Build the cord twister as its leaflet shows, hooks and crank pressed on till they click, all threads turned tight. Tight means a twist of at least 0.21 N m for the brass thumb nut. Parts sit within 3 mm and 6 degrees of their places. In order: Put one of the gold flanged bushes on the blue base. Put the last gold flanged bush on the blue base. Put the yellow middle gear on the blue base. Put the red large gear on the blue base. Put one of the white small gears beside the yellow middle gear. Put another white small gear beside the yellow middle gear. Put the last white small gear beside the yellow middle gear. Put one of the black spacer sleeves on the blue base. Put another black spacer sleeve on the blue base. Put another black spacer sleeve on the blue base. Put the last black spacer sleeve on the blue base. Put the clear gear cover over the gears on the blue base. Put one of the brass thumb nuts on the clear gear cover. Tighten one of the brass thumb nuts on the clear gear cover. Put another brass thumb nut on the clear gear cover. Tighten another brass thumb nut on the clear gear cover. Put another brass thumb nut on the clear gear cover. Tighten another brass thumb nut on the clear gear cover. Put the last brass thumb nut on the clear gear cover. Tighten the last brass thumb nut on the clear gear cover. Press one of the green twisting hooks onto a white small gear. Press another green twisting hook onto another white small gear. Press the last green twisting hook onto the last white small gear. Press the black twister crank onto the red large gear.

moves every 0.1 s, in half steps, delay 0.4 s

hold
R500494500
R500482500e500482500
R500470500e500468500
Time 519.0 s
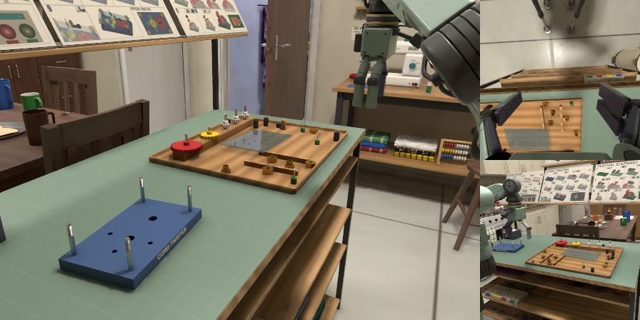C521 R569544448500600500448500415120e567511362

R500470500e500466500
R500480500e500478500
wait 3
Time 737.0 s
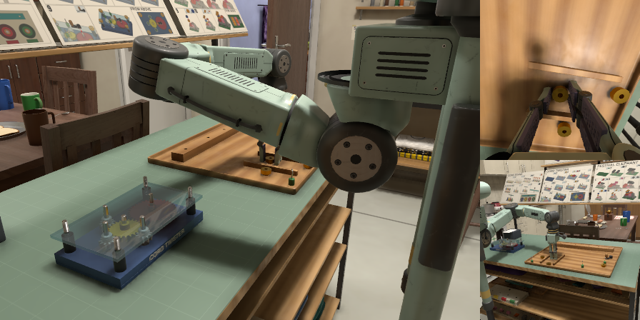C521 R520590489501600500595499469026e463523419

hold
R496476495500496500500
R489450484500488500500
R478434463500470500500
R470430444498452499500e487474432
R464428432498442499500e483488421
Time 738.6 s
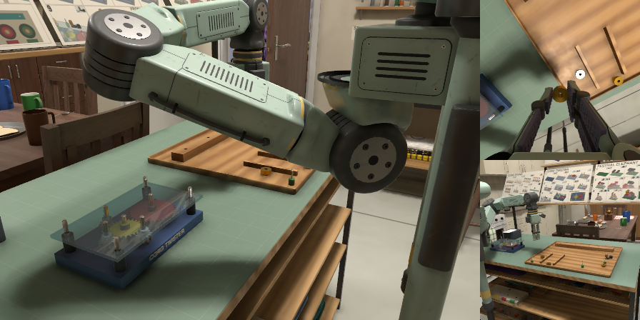C521 R501561455501600501578499563025e461513371

R451498412499424502500
R453500413499426502500e564502400
R453500413498428499500
R452500415498428499500
R452500415497428500500
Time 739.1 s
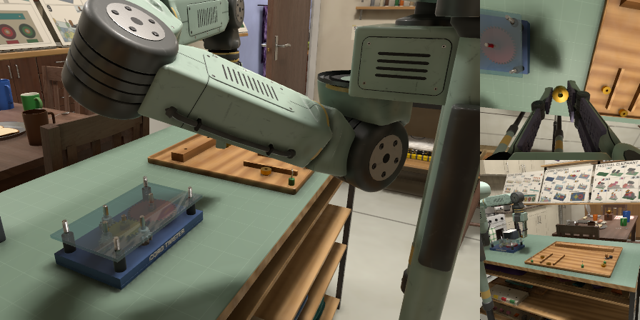C521 R489560431501600501520499598025e474511340

R453500413499428502500
R451500412499426502500
R455502415499428502500
R453504416497428500500e566496463
R451506412500426500500
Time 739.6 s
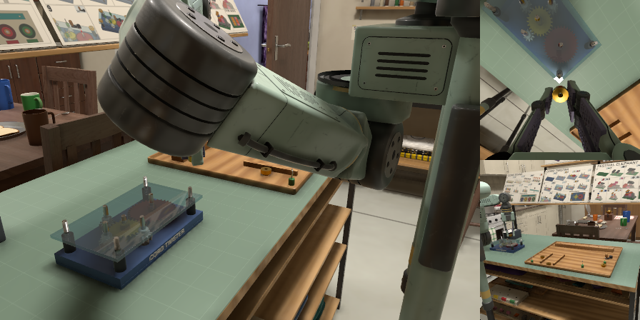C521 R476560408500600501454499589025e494512318

R451510412500426500500
R455512417499430502500
R457512424497436500500e539494489
R465518438497448500500e518516486
R476526459499464502500e502534484
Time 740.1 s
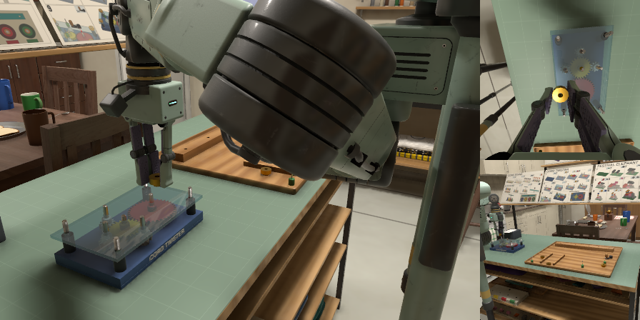C521 R463562385500600501408499540025e513512308

R489524479499480502500e497530488
R496518492e496516495
R500510500
R499504502
hold
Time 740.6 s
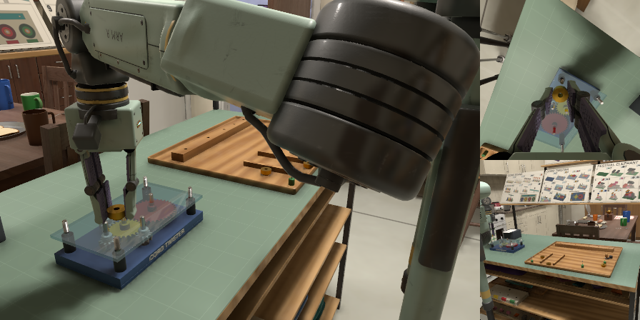C521 R454567368499600500400499492025e518516304

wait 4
R500502500
R500506500
R502510501
R502512501
R500512500501502498500
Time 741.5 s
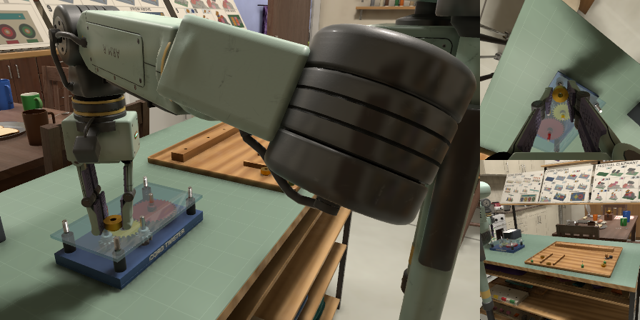C521 R454569368499600500400499492025e517517304

R500510500
R500510500
R500510500
R500512500
R500512500
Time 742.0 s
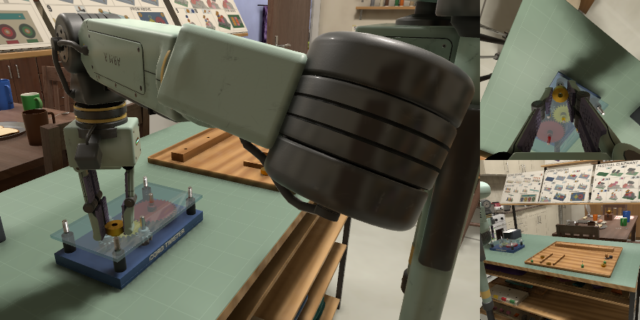C521 R454571368500600500400500493025e517518304

R500512500
R500510500
R500510500
R500508500
R500506500
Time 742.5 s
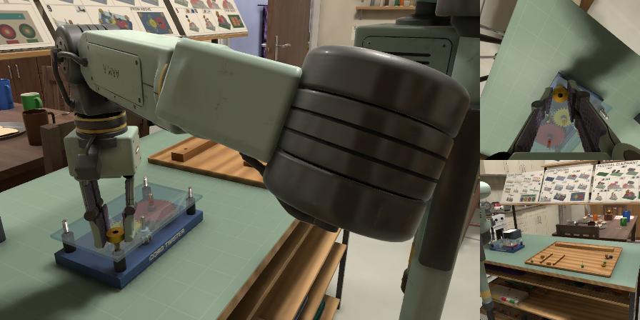C521 R454575368500600500400500493025e517519303

hold
R500500500
hold
hold
hold
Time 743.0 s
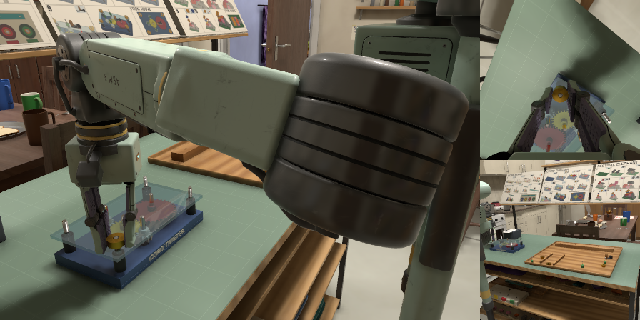C521 R454576368500600500400500493025e517520303

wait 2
R500500500500542500500
R500500500500586500500
R500500500500602500500
R500500500500604500500
R500500500500606500500
R500500500500604500500e497514498
R500500500500606500500e498506499
R500500500500604500500e498506499
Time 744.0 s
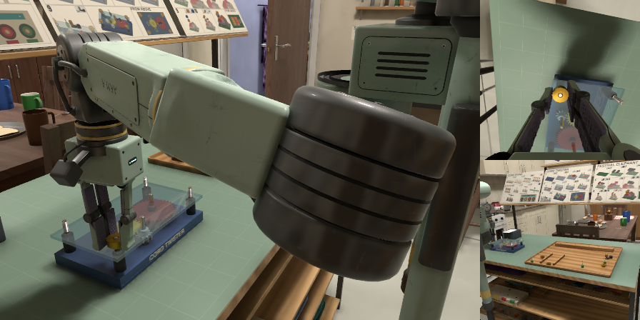C521 R454576368500600500413500550025e514527302

R500500500500604500500e504496498
R500500500499604502500
R500500500499606502500e503496500
R500500500500606500500e500500500
R500500500500606500500e496504502
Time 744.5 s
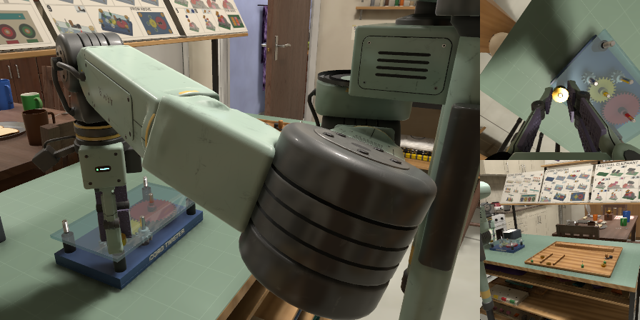C521 R454576368500600500492500600025e513529301

R500500500500606500500e503496500
R502500501499604502500
R502500501499604502500e500500500
R500502500498604499500e500496500
R501502498497606500500e500500500
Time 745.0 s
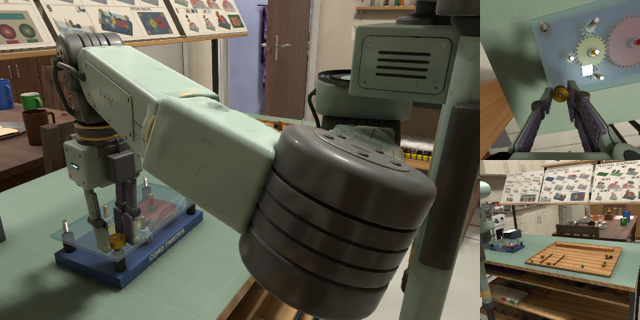C521 R454576368499600501578500563025e513530301

R501502498499606502500e506494499
R501502498500606500500
R501502498500604500500e500502500
R501502498499606502500e502498501
R501502498499604502500
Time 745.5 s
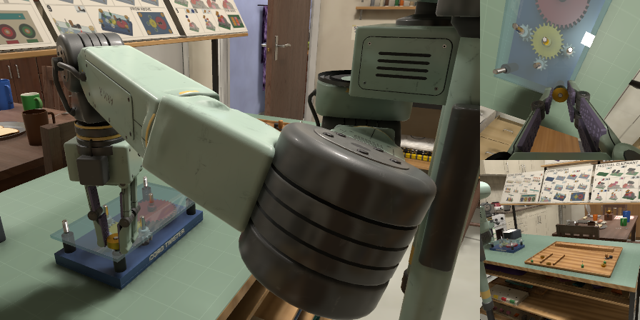C521 R454576369499600500596501471025e513530301

R501502498499604502500e502498501
R501502498498606499500e500496500
R501502498497606500500
R501502498499606502500
R498502499500600500510
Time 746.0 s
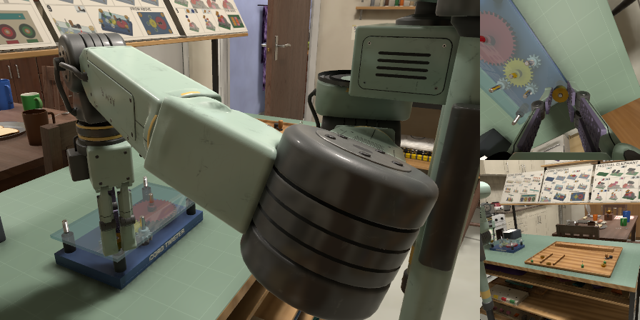C521 R454576368499600501531501405025e513531301

R500502500498562499509
R500502500498522499500
hold
R500498500500492500500
R500498500500454500500
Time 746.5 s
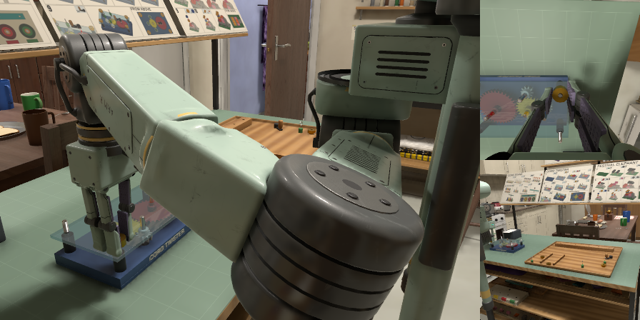C521 R454577368499600501443500418029e511537301

R500500500500412500500e513468500
R500500500502392501500
R499500502502388501500
R499500502500390500500e514454505
R500500500500390500500
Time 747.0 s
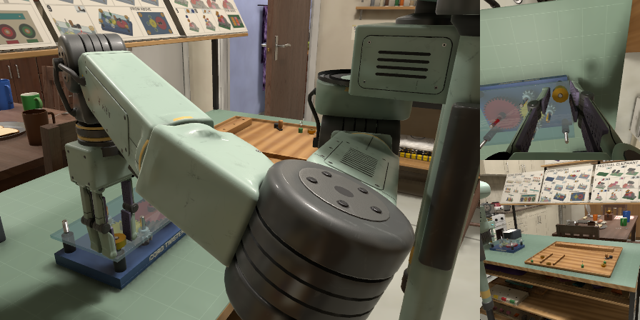C521 R454577368500600500459500409034e512534301

R500498500502390501500
R500500500503388500500
R499500502503390500500
R498500499500390500500e505484504
R498500499500388500500
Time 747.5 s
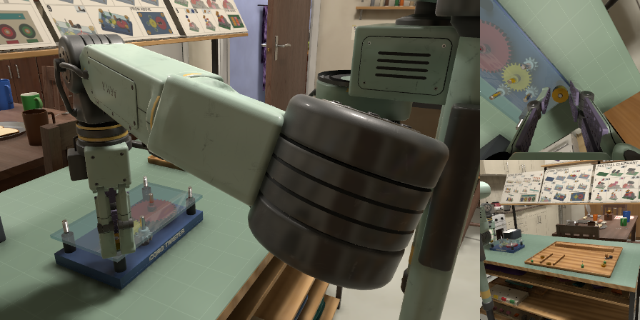C521 R454577368499600500557500418034e516522302

R500500500502388501500e500502500
R500498500502388501500e503498500
R500500500503390500500e498508499
R498500499501388498500e500494503
R500500500500388500500e498506499
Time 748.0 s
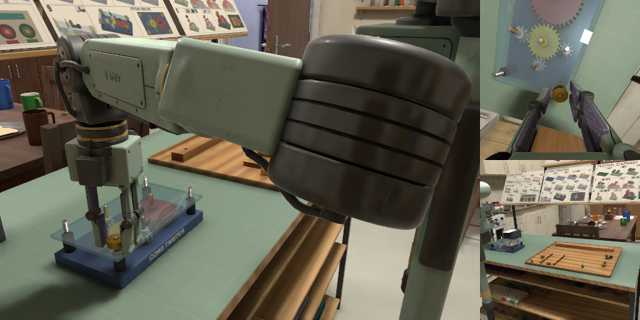C521 R454577368499600500600501506034e518517304

R501498498500388500500e502498501
R500500500500388500500e498508496
R500500500500388500500e499496502
R500502500501388498500e498504499
R501500498501388498500e503498500
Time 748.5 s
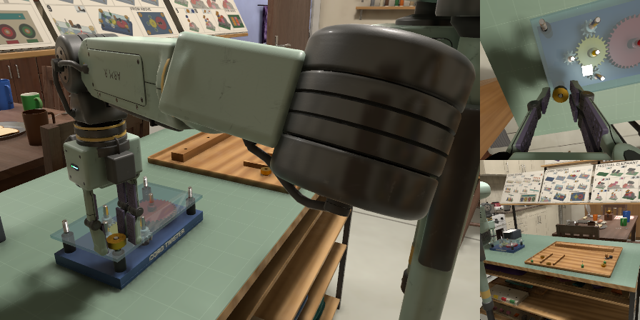C521 R454576368499600500538500593034e518517304

R500498500502390501500e501504498
R502500501500390500500e504492501
R502500501500388500500e498504499
R500500500500390500500e500498500
R500500500500388500500e498504499
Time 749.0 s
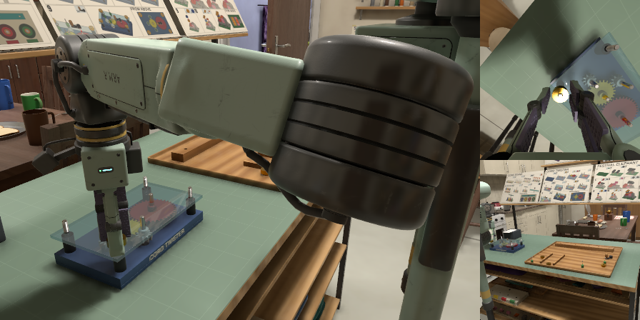C521 R454576368500600500448500586034e518517303

R501500498501388498500e503492502
R502500501503394500500
R500500500500432500500e508478506
hold
R499500502500496500500
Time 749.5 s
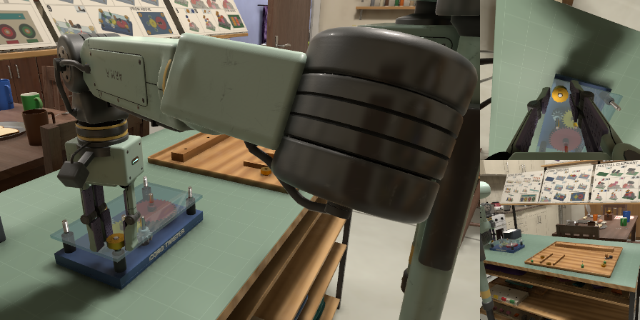C521 R454576368499600500400499501034e518517304

R500500500
hold
hold
hold
hold
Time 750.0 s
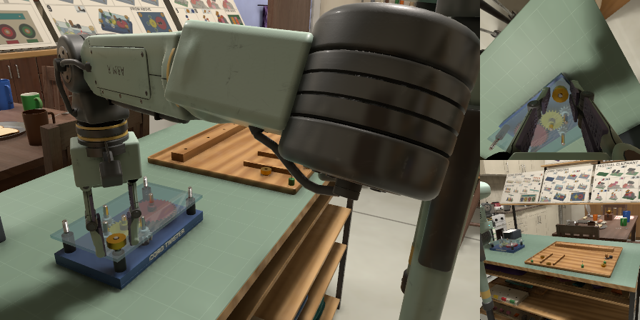C521 R454576368499600500408499461034e519514305

R502500501
hold
hold
hold
R500500500500500500488
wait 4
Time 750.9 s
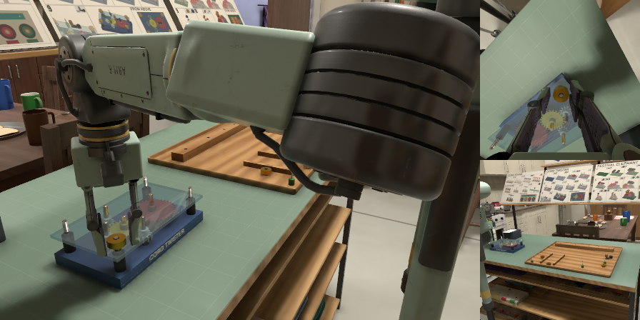C521 R454577368499600500408499461034e519514305

hold
R502500501500526500500
R502500501500568500500
R502500501500598500500
R502500501500612500500
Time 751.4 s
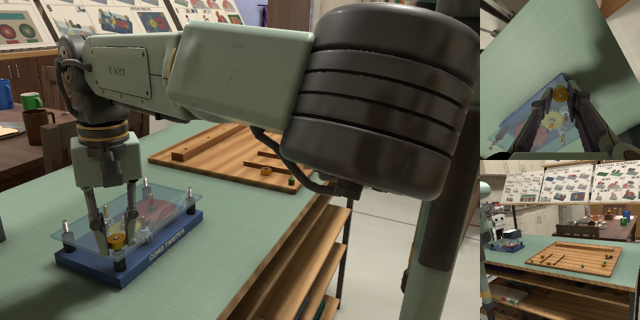C521 R454577368499600500408499461026e519514305

R502500501498614499500
R502500501498612499500e482550491
R502500501500612500500
R502500501500614500500e491530495
R502500501500612500500e497506500
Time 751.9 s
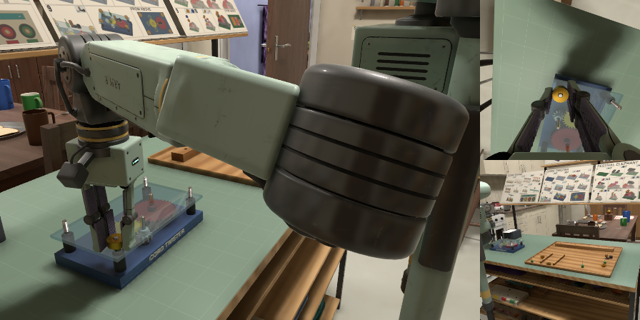C521 R454577368499600500409499542025e516523302

R502500501498612499500
R502500501498610499500e497502500
R502500501498612499500e500498500
R502500501500612500500e499500502
R502500501498614499500e500496500
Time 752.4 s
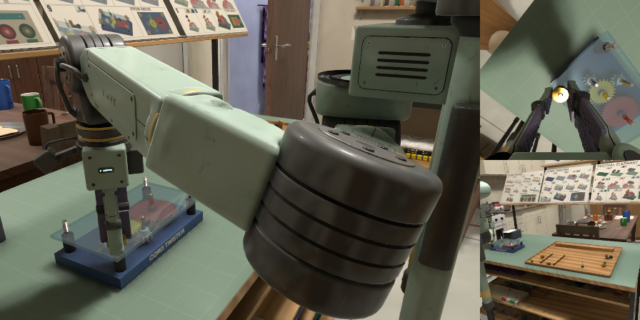C521 R454577368499600500499500600025e513530301

R502500501498612499500e497502500
R502500501498614499500e503492500
R502500501500612500500
R502500501500614500500e497506500
R502500501498612499500e500496500
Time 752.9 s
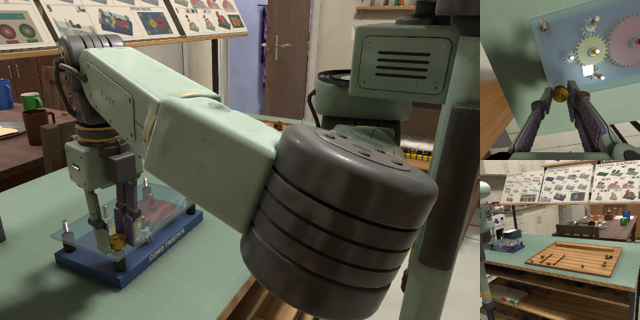C521 R454577368499600500579501562025e513530301

R502500501498612499500e498502499
R503500500500612500500e504492501
R503500500500612500500
R503500500497610500500e500498500
R503500500498610499500e500496500
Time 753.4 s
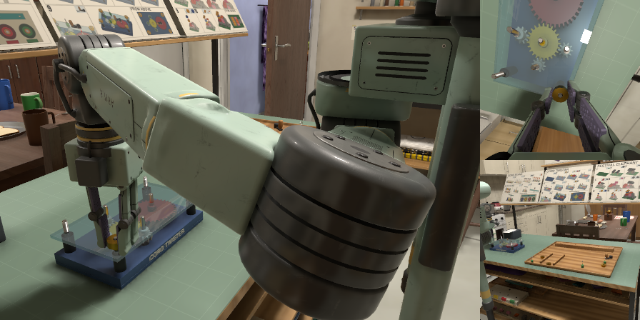C521 R454577368499600500589501454025e513531301

R503500500498608499500e500498500
R503500500498612499500e503494500
R503500500500612500500
R503500500500612500500
R500498500498586499510
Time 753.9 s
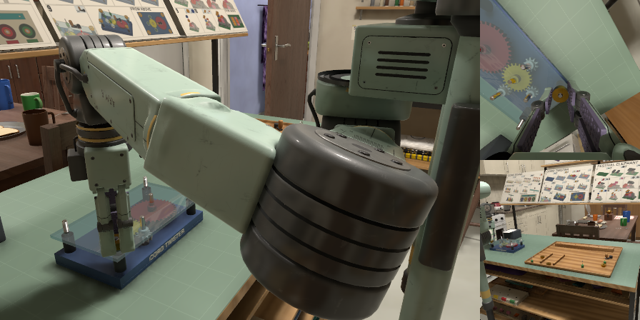C521 R454577368499600500518500402025e513530301

R502498501498544499508
hold
R500500500
R498502499500474500500
R500500500502432501500e513474500
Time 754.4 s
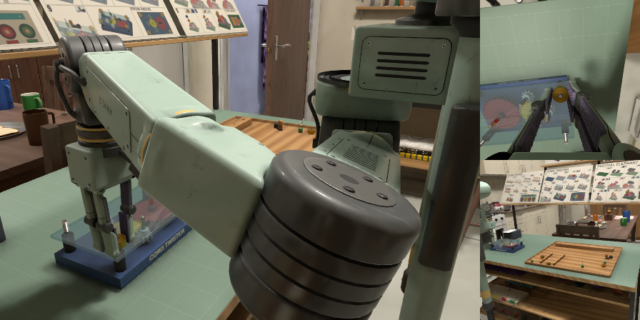C521 R454577369500600500441500419031e511535301

R500500500502400501500
R500500500500388500500
R500500500501388498500
R498498499502390501500e517454508
R498498499502390501500
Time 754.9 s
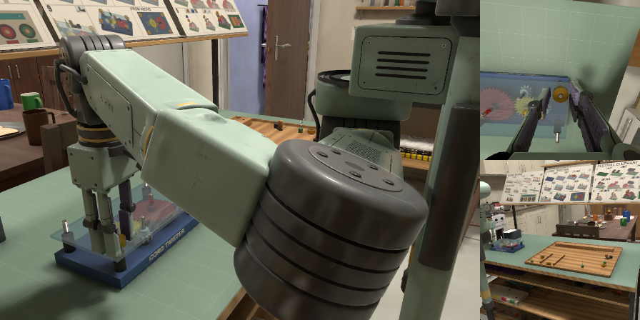C521 R454577369499600500480500402033e513530301

R500500500500388500500
R500500500501388498500e510470507
R500500500503386500500e505488504
R500500500502388501500e503500500
R500500500500388500500e498504499
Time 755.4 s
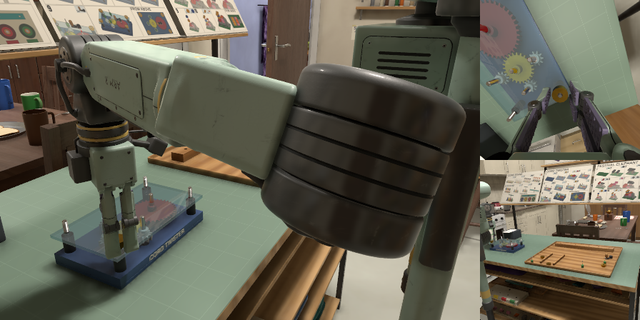C521 R454577369499600500573500432033e517519303

R500500500500388500500e500500500
R498500499500388500500e500500500
R500500500500390500500e501500498
R500500500502390501500e501502498
R500500500502388501500e503498500
